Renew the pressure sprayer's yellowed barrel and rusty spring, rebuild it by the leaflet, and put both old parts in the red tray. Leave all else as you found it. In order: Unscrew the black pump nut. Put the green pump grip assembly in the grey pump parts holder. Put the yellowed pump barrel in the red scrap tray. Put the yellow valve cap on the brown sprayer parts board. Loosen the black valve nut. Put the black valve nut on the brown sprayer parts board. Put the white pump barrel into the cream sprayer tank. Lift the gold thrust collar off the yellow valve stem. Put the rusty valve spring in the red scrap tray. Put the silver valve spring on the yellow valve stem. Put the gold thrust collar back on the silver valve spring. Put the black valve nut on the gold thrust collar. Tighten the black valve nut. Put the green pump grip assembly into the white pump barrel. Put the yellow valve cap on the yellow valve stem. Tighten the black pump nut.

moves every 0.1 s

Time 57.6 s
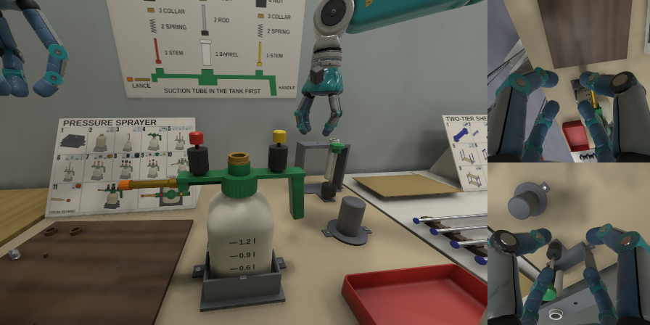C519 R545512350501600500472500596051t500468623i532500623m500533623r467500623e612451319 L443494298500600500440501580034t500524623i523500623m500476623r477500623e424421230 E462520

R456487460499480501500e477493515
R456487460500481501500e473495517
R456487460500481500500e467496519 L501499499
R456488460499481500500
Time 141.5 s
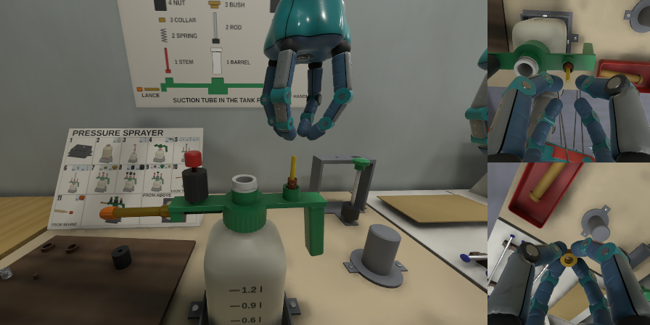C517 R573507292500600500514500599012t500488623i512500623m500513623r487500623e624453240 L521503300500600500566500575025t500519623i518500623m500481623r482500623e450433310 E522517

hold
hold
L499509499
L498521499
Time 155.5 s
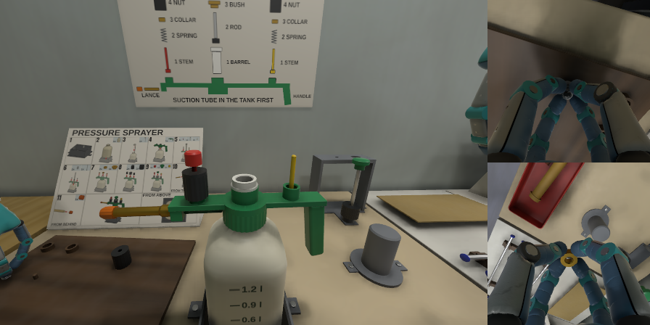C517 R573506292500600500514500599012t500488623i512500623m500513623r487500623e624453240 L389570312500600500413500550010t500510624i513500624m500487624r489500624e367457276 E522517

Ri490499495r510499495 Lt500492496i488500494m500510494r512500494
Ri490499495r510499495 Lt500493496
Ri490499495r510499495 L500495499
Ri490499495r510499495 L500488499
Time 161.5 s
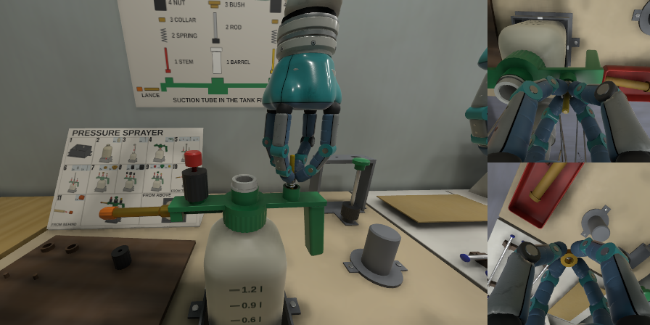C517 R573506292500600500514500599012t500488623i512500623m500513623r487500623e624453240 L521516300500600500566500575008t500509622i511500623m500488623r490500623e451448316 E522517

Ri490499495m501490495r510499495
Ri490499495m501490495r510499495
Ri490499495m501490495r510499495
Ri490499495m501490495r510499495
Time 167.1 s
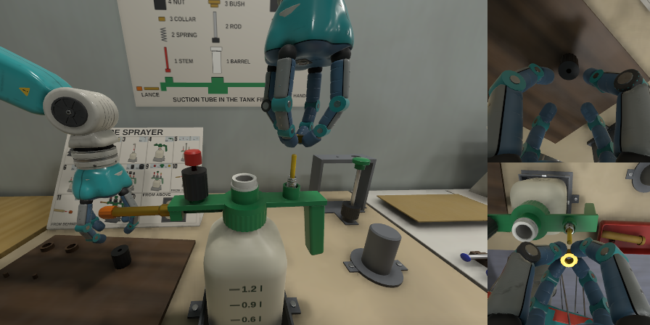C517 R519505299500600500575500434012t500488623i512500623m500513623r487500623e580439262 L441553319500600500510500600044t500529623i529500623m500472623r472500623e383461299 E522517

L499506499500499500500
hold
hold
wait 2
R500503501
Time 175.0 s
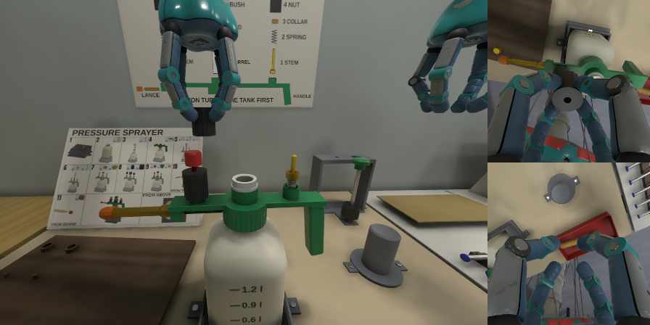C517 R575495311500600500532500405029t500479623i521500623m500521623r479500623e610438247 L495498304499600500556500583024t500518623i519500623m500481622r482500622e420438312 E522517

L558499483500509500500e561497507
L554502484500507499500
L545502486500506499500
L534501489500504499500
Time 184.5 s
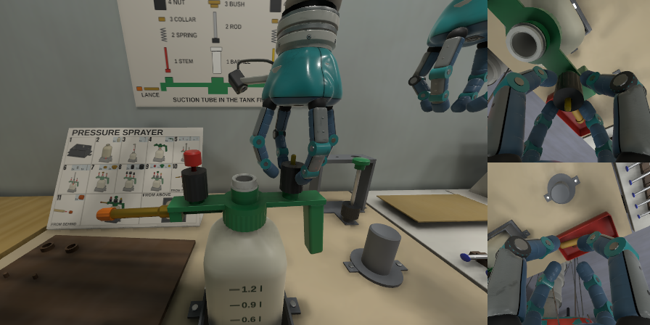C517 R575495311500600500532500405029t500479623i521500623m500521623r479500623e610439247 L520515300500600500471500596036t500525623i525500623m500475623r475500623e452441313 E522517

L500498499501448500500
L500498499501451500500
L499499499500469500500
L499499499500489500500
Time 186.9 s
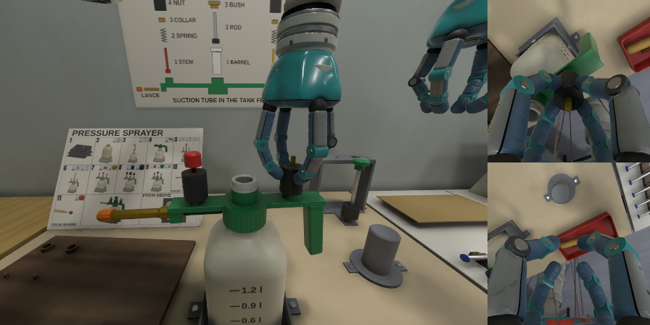C517 R575495311500600500532500405029t500479623i521500623m500521623r479500623e610439247 L520516300500600500600500510024t500519623i519500623m500481623r481500623e451451317 E522517

L499499500500554500500
L499499500500554500500e500504501
L499499500500554500500
L499499500499553500500
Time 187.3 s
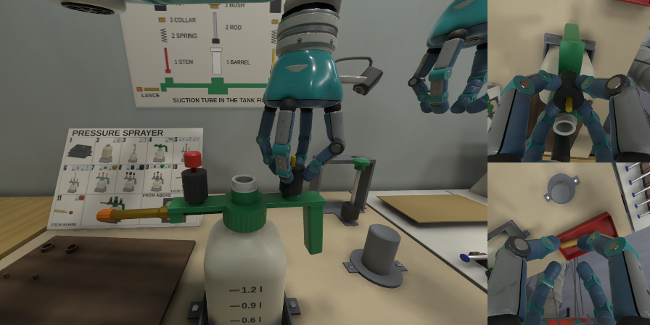C517 R575495311500600500532500405029t500479623i521500623m500521623r479500623e610439247 L520516300500600501577500436024t500519623i519500623m500481623r481500623e450454318 E522517

L499499500499554500500
L499499500500554500500
L499499499500553499500
L499499499499553500500
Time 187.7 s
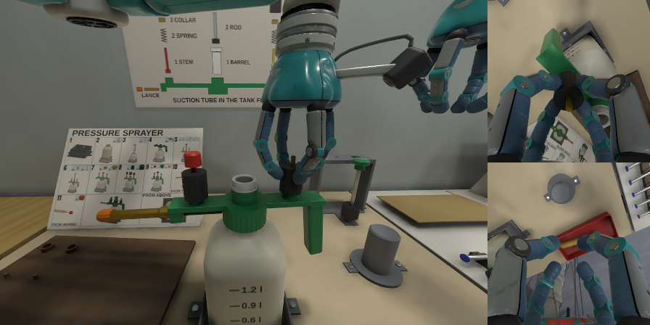C517 R575495311500600500532500405029t500479623i521500623m500521623r479500623e610439247 L520516300501600500508500400024t500519623i519500623m500481623r481500623e450458319 E522517

L500499500499554500500
L500499499500554500500e499504501
L500499499500554500500
L500499499500554500500
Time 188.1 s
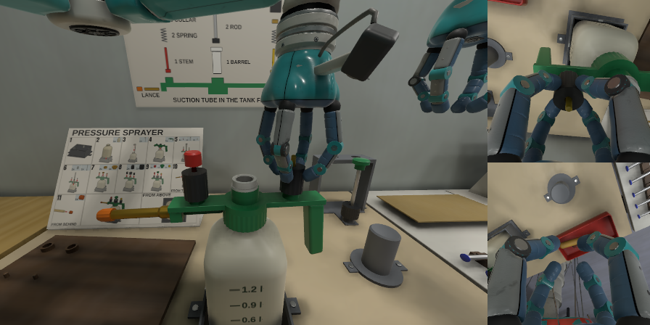C517 R575495311500600500532500405029t500479623i521500623m500521623r479500623e610439247 L520516300500600500435500424024t500519623i519500623m500481623r481500623e450460320 E522517

L500499499499554500500
L500499499499554500500
L500499499500550500500
L500499499500532500500
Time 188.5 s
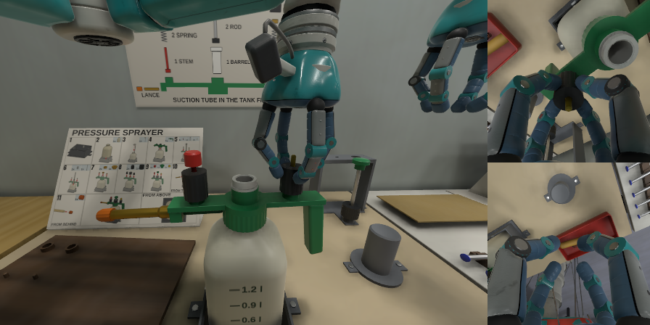C517 R575495311500600500532500405029t500479623i521500623m500521623r479500623e610439247 L520516300500600500400500492024t500519623i519500623m500481623r481500623e450463320 E522517

hold
L500499499500502500500
hold
Lt500490495i486500493m500515493r515500493
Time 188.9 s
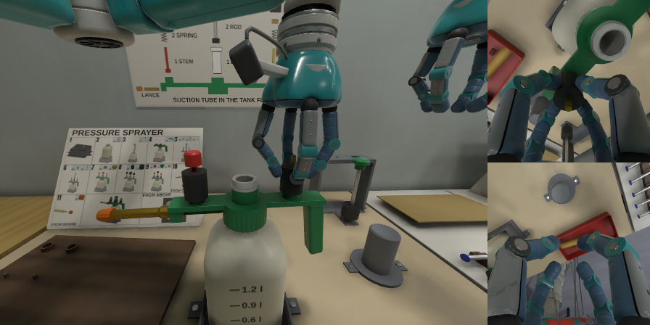C517 R575495311500600500532500405029t500479623i521500623m500521623r479500623e610439247 L520516300500600500400500503024t500519623i519500623m500481623r481500623e450463320 E522517

L499499499500498500500t500497499i495500498m500505498r505500498
L499499499500494500500t500501500i501500500m500499500r499500500
L500499499500481500500t500502500i502500500m500498500r498500500e501495499
L500499499501466500500t500503500i503500500m500497500r497500500
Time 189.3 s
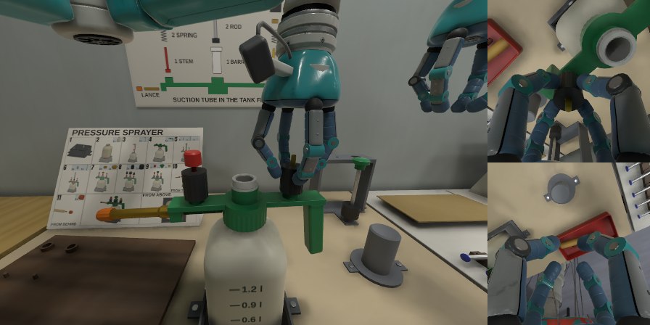C517 R575495311500600500532500405029t500479623i521500623m500521623r479500623e610438247 L520516300500600499401500483029t500521623i521500623m500479623r479500623e450462320 E522517

L500499499501455500500t500504500i504500500m500497500r497500500
L499498499500448500500m500497500r497500500
L499498499500445500500
L500498499501444500500r498500500
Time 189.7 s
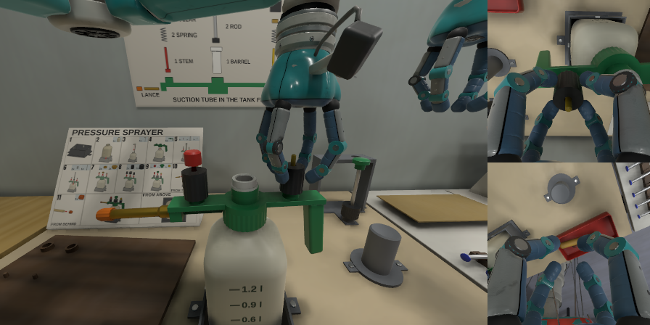C517 R575495311500600500532500405029t500479623i521500623m500521623r479500623e610438247 L520516300500600500441500420035t500524623i525500623m500476623r476500623e450460320 E522517

L500499499501444500500m500499500
L499499499500444500500e501491498
L499498500500444500500
L500498500501444500500t500501500
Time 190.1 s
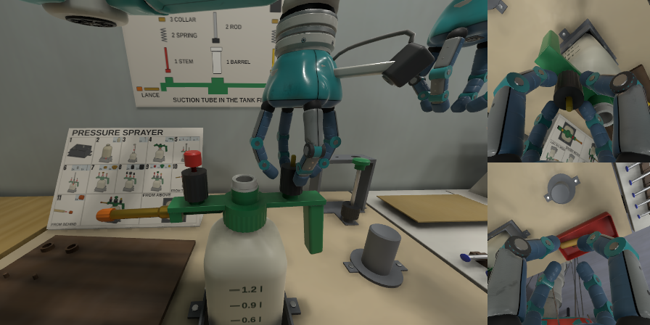C517 R575495311500600500532500405029t500479623i521500623m500521623r479500623e610439247 L520516300501600500519500402036t500524623i525500623m500475623r475500623e450457319 E522517

L500499499501444500500
L500499499501444500500
L499499499500444500500
L499498499500444500500
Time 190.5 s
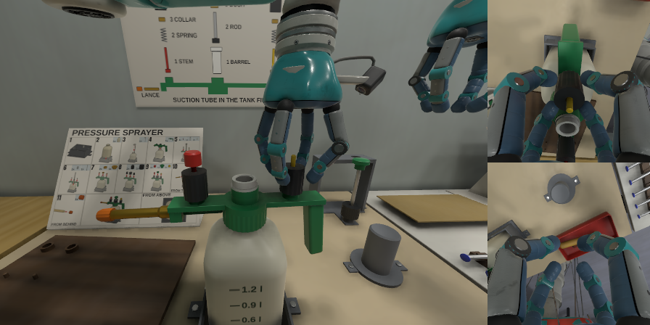C517 R575495311500600500532500405029t500479623i521500623m500521623r479500623e610439247 L520516300500600500585500447037t500525623i525500623m500475623r475500623e450454318 E522517

L500498499501445500500e502490497
L500498499501444501500
L500498499500444500500
L500499499500444500500
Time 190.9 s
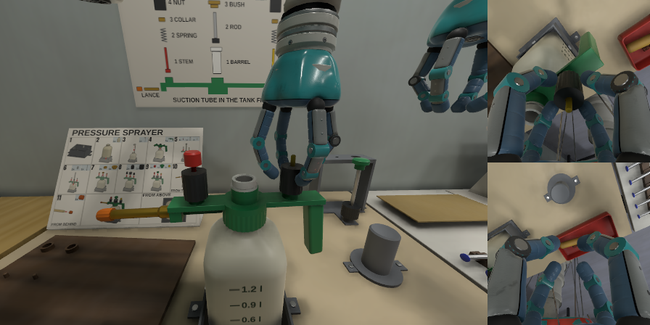C517 R575495311500600500532500405029t500479623i521500623m500521623r479500623e610439247 L520516300500600500599500517037t500525623i525500623m500475623r475500623e451451317 E522517

L499499499501444500500
L500498499501445500500e502488496
L500498499500445500500
L499498499500444500500
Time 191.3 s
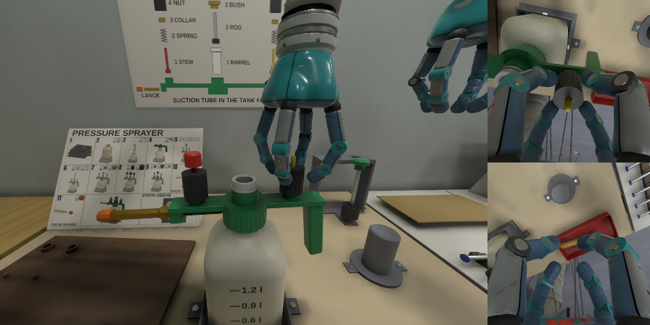C517 R575495311500600500532500405029t500479623i521500623m500521623r479500623e610439247 L520516300500600500546500589037t500525623i525500623m500475623r475500623e451447316 E522517

L499499499501444501500
L500499499501445501500
L500499499500445500500
L500498499500444500500e502487494
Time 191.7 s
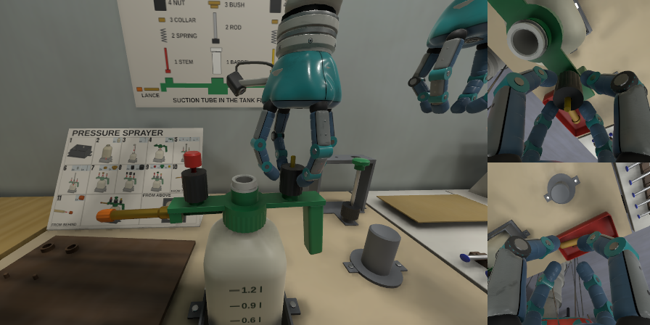C517 R575495311500600500532500405029t500479623i521500623m500521623r479500623e610439247 L520516300500600500466500594037t500525623i525500623m500475623r475500623e452443314 E522517

L499498499500444500500
L500498499501448500500
L500499499501468500500
L499499499500489500500
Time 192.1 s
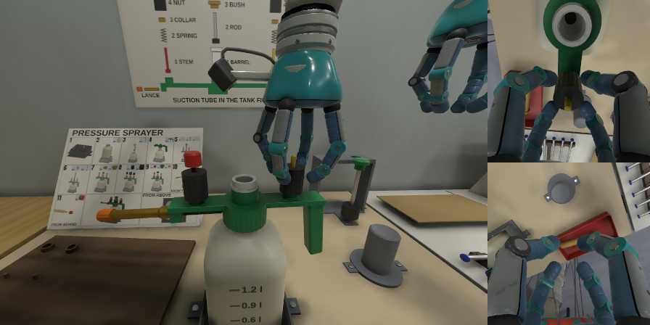C517 R575495311500600500532500405029t500479623i521500623m500521623r479500623e610439247 L520516300500600500419500559037t500525623i525500623m500475623r475500623e453438312 E522517

L499499499500498500500
hold
hold
L500498499500502500500t500496500i496500500m500505500r504500500
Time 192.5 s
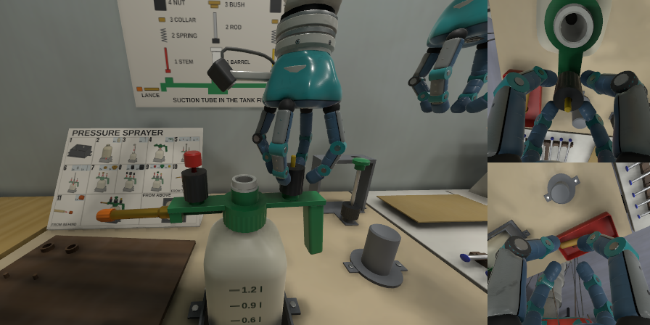C517 R575495311500600500532500405029t500479623i521500623m500521623r479500623e610439247 L520516300500600500419500558037t500525623i525500623m500475623r475500623e453438312 E522517

L500498500500503500500t500495500i495500500m500506500r505500500
L500499500500507500500t500495500i495500500m500506500r505500500
L500499499500514500500t500495500i495500500m500506500r505500500
L499499499500530500500t500495500i499500500m500501499r505500500
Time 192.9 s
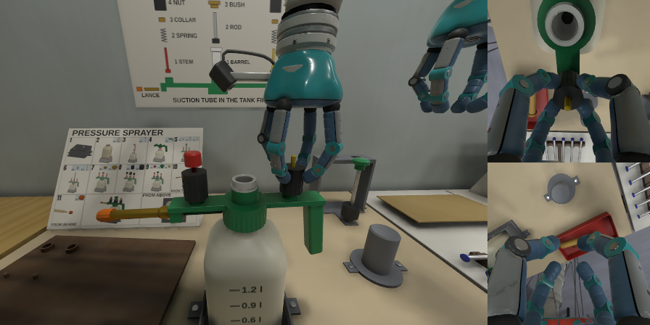C517 R575495311500600500532500405029t500479623i521500623m500521623r479500623e610439247 L520516300500600500429500571027t500520624i521500624m500480624r480500624e453438312 E522517

L499499499500545500500t500499499i498500499m500503498r502500499
L499499499500552500500t500494497i490500496m500511495r509500496
L499499499500554500500t500490495i483500492m500519492r516500492
L499499499499554500500i485500493m500517492r515500492
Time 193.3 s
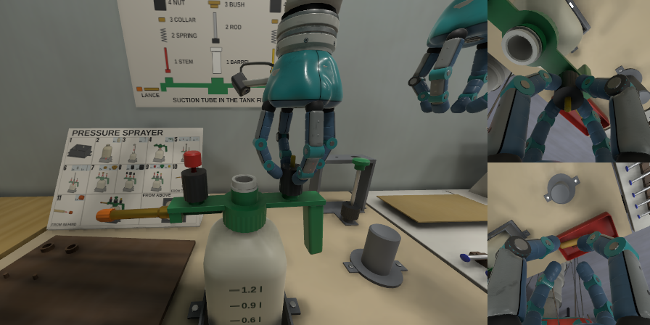C517 R575495311500600500532500405029t500479623i521500623m500521623r479500623e610439247 L520516300500600500498500600025t500519623i519500623m500481623r481500623e452443314 E522517

L499499499499554500500m500516493r515500493
L499499499500554500500t500490495m500516492
L499499499500554500500t500489494i484500492m500518491r517500491e499508503
L499499499500554500500t500487494i482500491m500520490r519500490
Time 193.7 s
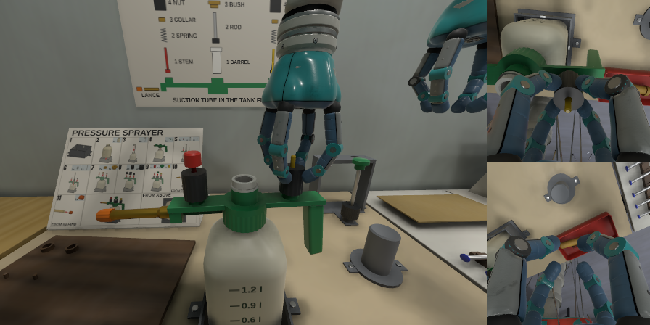C517 R575495311500600500532500405029t500479623i521500623m500521623r479500623e610439247 L520516300499600500570500571024t500519623i519500623m500481623r481500623e451448316 E522517

L499499499499554499500i481500490m500521489r520500489
L499499500499554499500
L499499500500555500500
L499499499500554500500e501505501
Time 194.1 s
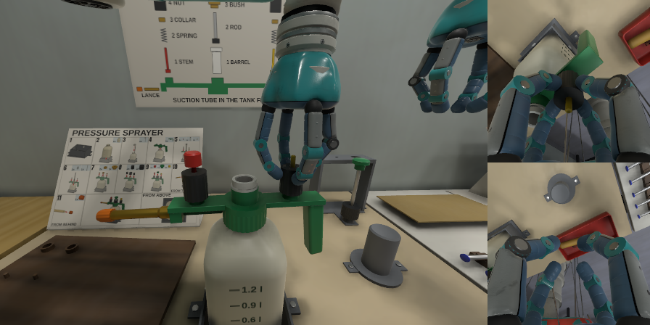C517 R575495311500600500532500405029t500479623i521500623m500521623r479500623e610439247 L520516300500600500600500510024t500519623i519500623m500481623r481500623e451452318 E522517

L499499499500554500500
L499499499500554500500
L499499499499554500500
L500499500499554500500
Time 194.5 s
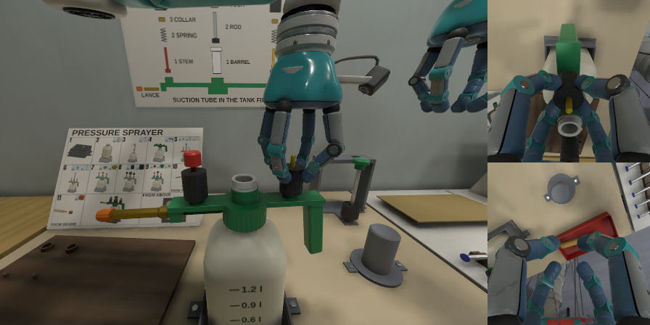C517 R575495311500600500532500405029t500479623i521500623m500521623r479500623e610439247 L520516300500600500569500428024t500519623i519500623m500481623r482500623e450455318 E522517

L499499499499553500500
L499499499500554500500
L500499499500555500500e500504501
L500499499499554500500
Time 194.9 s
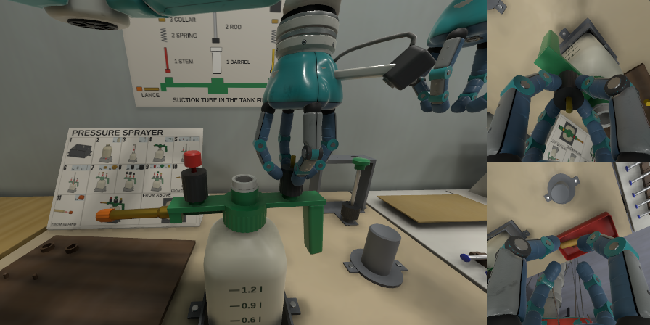C517 R575495311500600500532500405029t500479623i521500623m500521623r479500623e610439247 L520516300500600500497500400024t500519623i519500623m500481623r481500623e450458319 E522517

L499499499499554500500
L499499499499554499500
L500499499499554500500
L500499499500554500500
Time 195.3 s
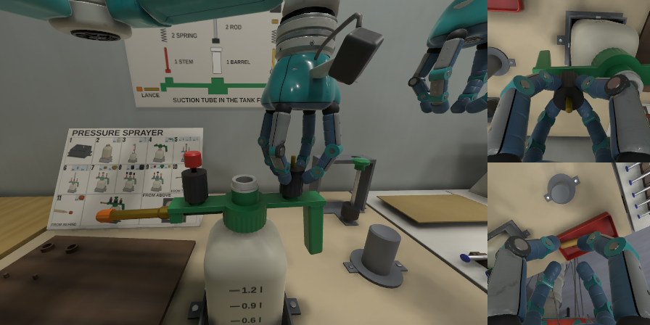C517 R575495311500600500532500405029t500479623i521500623m500521623r479500623e610439247 L520517300500600499427500432024t500519623i519500623m500481623r482500623e450461320 E522517

L500499499500555500500
L499499499500554500500e501502500
L500499499499550500500
L499499499500532500500
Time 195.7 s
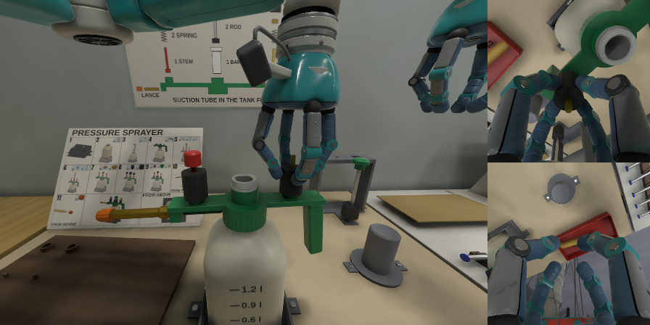C517 R575495311500600500532500405029t500479623i521500623m500521623r479500623e610439247 L520516300500600499400500493024t500519623i519500623m500481623r482500623e450462320 E522517

L499499499500512500500
hold
hold
L499499499500498500500t500490495i486500494m500516493r515500493
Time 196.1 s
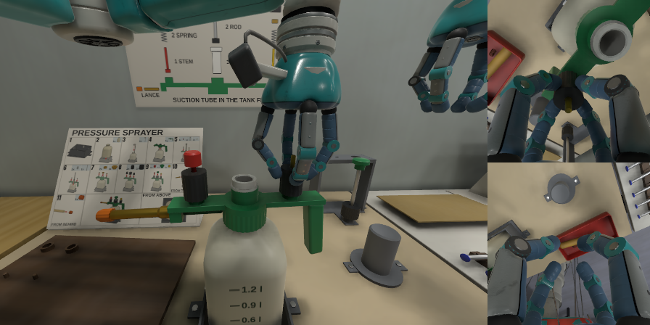C517 R575495311500600500532500405029t500479623i521500623m500521623r479500623e610439247 L520516300500600499400500504024t500519623i519500623m500481623r482500623e450463320 E522517

L500499499500494500500t500496498i495500498m500506498r505500498
L499499499500481500500t500501500i501500500m500499500r499500500
L499499499501467500500t500502500i502500500m500498500r498500500
L500499499501455500500t500503500i503500500m500497500r497500500
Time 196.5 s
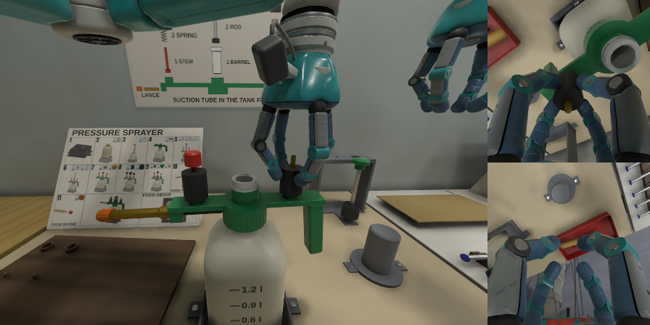C517 R575495311500600500532500405029t500479623i521500623m500521623r479500623e610439247 L520516300500600500403500477028t500520623i521500623m500479624r479500623e450462320 E522517

L500499499501448500500t500504500i504500500m500497500r496500500
L499498499500444500500i503500500
L499498499500444500500m500497500
L500498499501444500500t500501500e501490498
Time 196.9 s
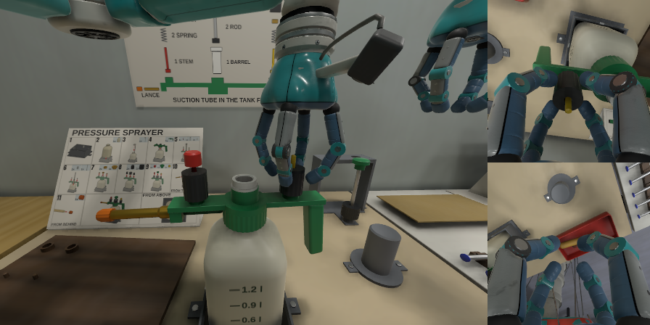C517 R575495311500600500532500405029t500479623i521500623m500521623r479500623e610439247 L520516300500600500457500410035t500524623i524500623m500476624r476500623e450461320 E522517

L500498499501444500500
L500498499500444500500
L499499500500445500500
L499499500501444500500
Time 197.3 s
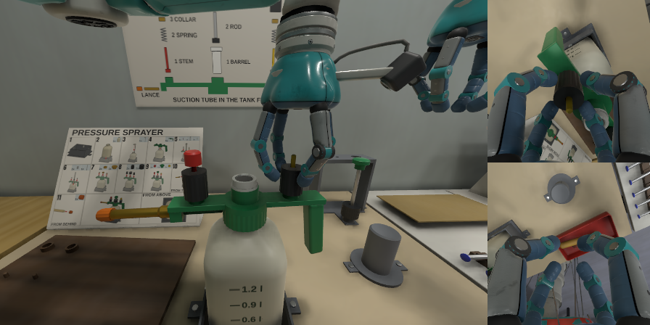C517 R575495311500600500532500405029t500479623i521500623m500521623r479500623e610439247 L520516300500600500537500407036t500525623i524500623m500475624r476500623e450457319 E522517

L500498499501444500500
L500498499500444500500
L500499499500445500500e500491498
L500499499501444500500
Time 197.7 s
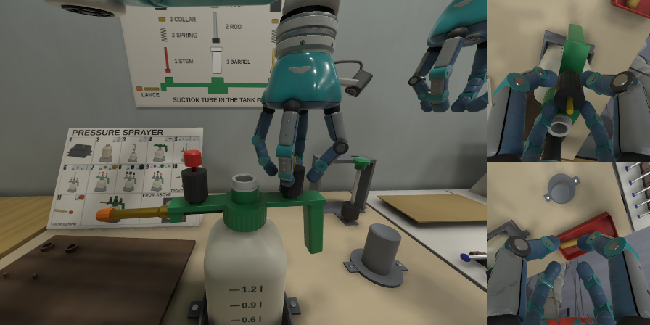C517 R575495311500600500532500405029t500479623i521500623m500521623r479500623e610439247 L520516300500600500593500464036t500525623i524500623m500475624r476500623e450454318 E522517

L500498499501444501500
L499498499500444501500
L499499499500444500500
L500499499501444500500
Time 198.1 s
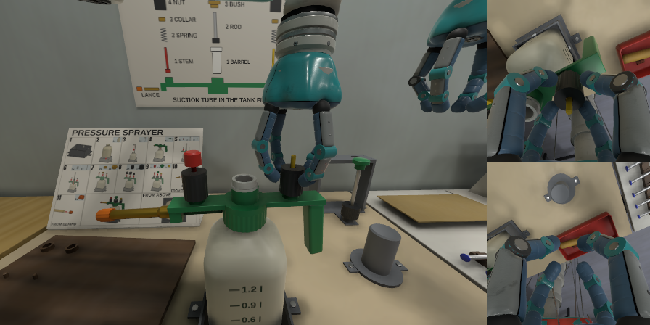C517 R575495311500600500532500405029t500479623i521500623m500521623r479500623e610439247 L520516300500600500590500544036t500525623i524500623m500475624r476500623e451451317 E522517

L500499499501445500500e502488496
L500498499501444500500
L499498499501444500500
L499499499500444500500
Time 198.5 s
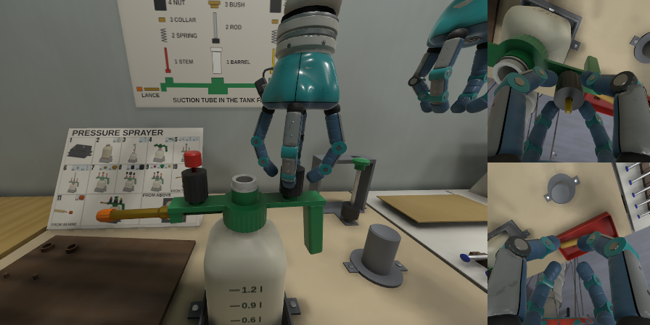C517 R575495311500600500532500405029t500479623i521500623m500521623r479500623e610439247 L520516300500600500528500596036t500525623i524500623m500475624r476500623e451446316 E522517

L500499499500445500500
L500498499500445500500
L500498499500445501500
L499498500501444501500
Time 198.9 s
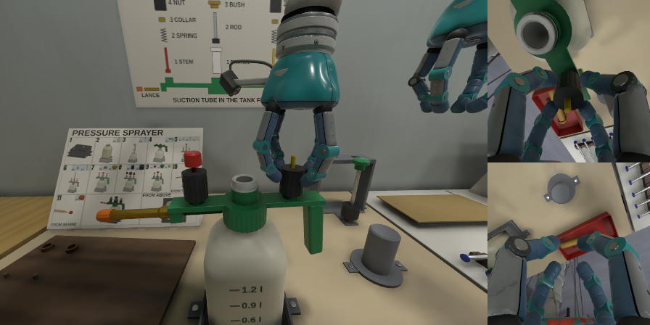C517 R575495311500600500532500405029t500479623i521500623m500521623r479500623e610439247 L520516300500600499458500591036t500525623i524500623m500475624r476500623e452442314 E522517

L500499499501448500500e503486493
L500499499500467500500
L499498499500488500500
hold
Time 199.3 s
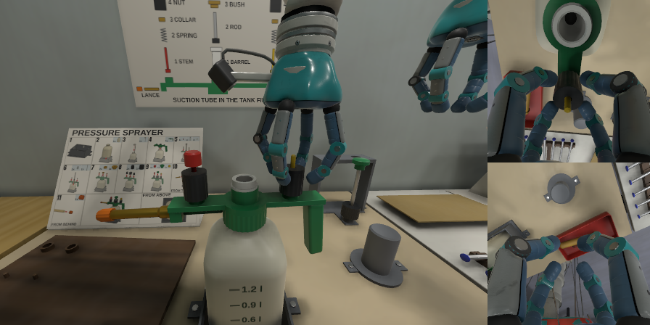C517 R575495311500600500532500405029t500479623i521500623m500521623r479500623e610439247 L520516300500600500420500559037t500525623i524500623m500475624r476500623e453438312 E522517

hold
L500499499500501500500t500496500i496500500m500506499r504500500
L500499499500503500500t500495500i495500500r505500500
L500499499500508500500t500495500i495500500m500506500r505500500
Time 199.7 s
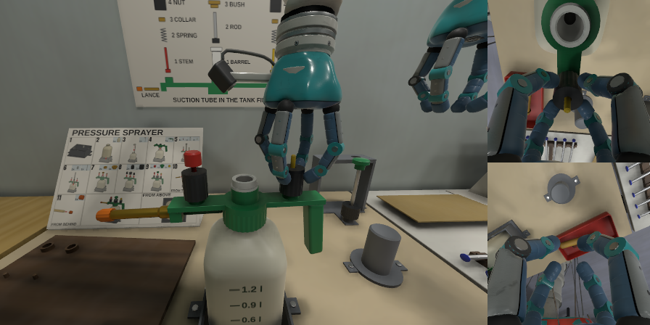C517 R575495311500600500532500405029t500479623i521500623m500521623r479500623e610439247 L520516300500600500422500562029t500521623i521500623m500479623r479500623e453439312 E522517

L500499499500514500500t500495500i495500500m500505500r505500500
L500499499500530500500t500499500i499500500m500500499r505500500
L499499499500547500500t500497498i494500497m500506497r506500497
L499499499499555500500t500491496i486500494m500514494r513500494
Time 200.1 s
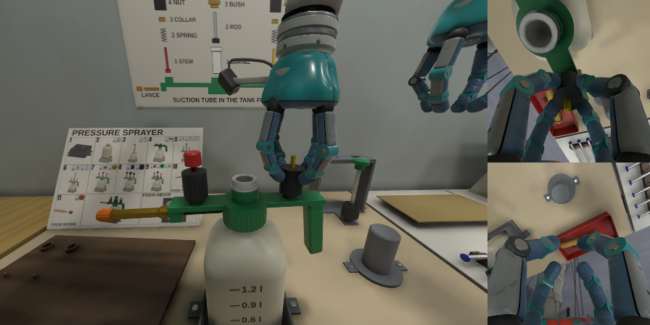C517 R575495311500600500532500405029t500479623i521500623m500521623r479500623e610439247 L520516300500600500463500593026t500519623i520500623m500480623r481500624e452441314 E522517

L499499499499556500500t500488494i482500491m500519492r517500491
L499499499500556500500t500491496i486500494m500515494r514500493
L499499499500556499500
L499499499500556499500t500491496i486500494m500515493r515500493
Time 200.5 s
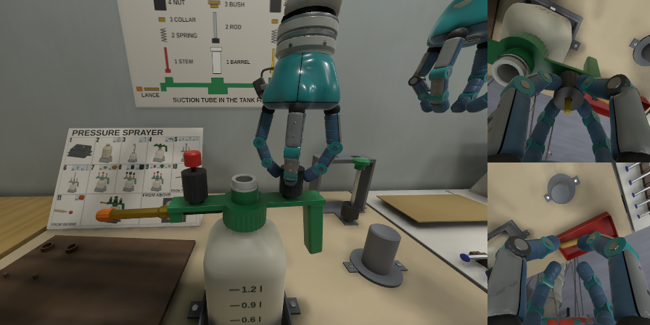C517 R575495311500600500532500405029t500479623i521500623m500521623r479500623e610439247 L520516300500600500543500590025t500519623i519500623m500481623r481500623e451447316 E522517

L499499499500556500500t500489495i484500492m500517492r517500492e499508503
L499499499500556500500t500491496i486500493m500515493r515500493
L499499499499556500500t500489495i484500492m500517492r517500491
L499499499499556500500t500490495i486500493m500515493r515500492
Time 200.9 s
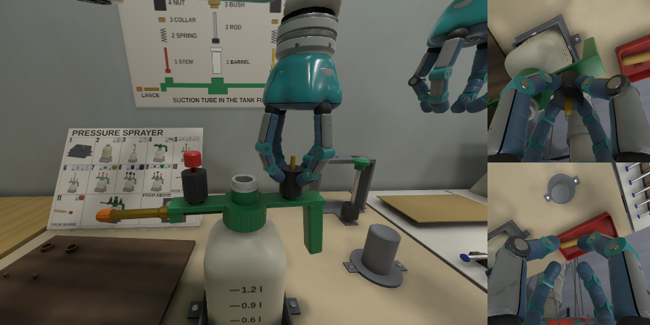C517 R575495311500600500532500405029t500479623i521500623m500521623r479500623e610439247 L520517300500600500596500529024t500519623i519500623m500481623r481500623e451451317 E522517

L499499499500557500500t500489495i484500492m500516492r517500491
L499498499500556500500t500488494i482500491m500518491r519500490e498506502
L499498499500553500500t500487494m500519490
L499499499499541500500i481500490
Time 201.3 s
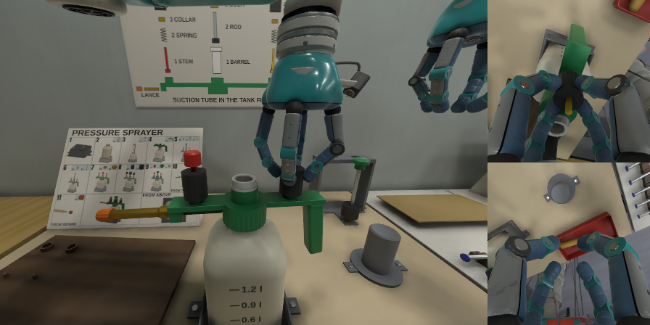C517 R575495311500600500532500405029t500479623i521500623m500521623r479500623e610439247 L520517300500600501588500452024t500519623i519500623m500481623r481500623e450454318 E522517

L499498499499527500500
L499498499500520500500
L499498499500519500500
L499498499500519500500
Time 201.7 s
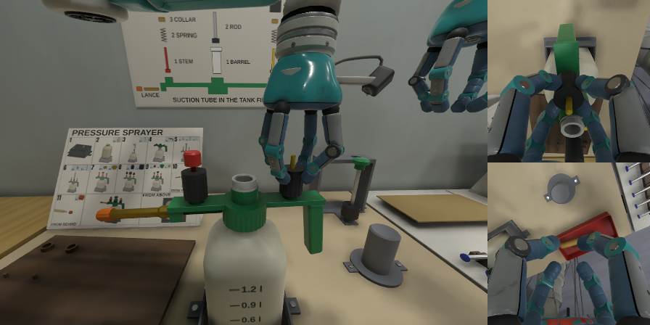C517 R575495311500600500532500405029t500479623i521500623m500521623r479500623e610439247 L520517300500600500569500428024t500519623i519500623m500481623r481500623e450456319 E522517

L499499500500518500500
L499498500500514500500
L499498500500509500500
L499499500500507500500
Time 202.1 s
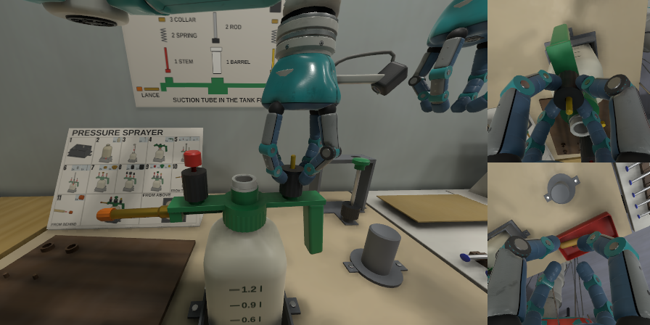C517 R575495311500600500532500405029t500479623i521500623m500521623r479500623e610439247 L520517300500600500555500417024t500519623i519500623m500481623r481500623e450457319 E522517

L499498500500507500500
L499498500500507500500
L499498500500506500500
L499498499500506500500
